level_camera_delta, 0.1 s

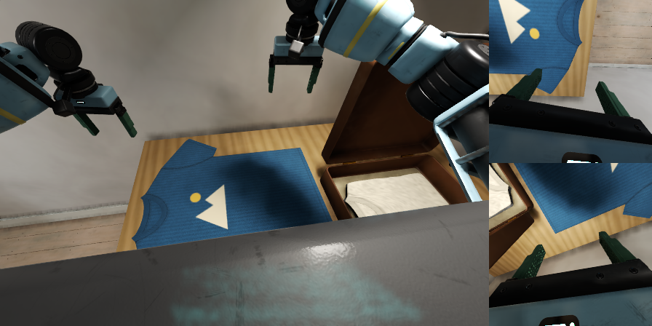R 129 287 494, 2 100 3, -100 2 6, 98. L -358 350 383, 0 100 0, -100 0 6, 98. Base. Head -8 52. Camera 1426, 0 79 61, 100 0 0

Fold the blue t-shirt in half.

R512534501502517499494 L499527504500516500495 B500500500
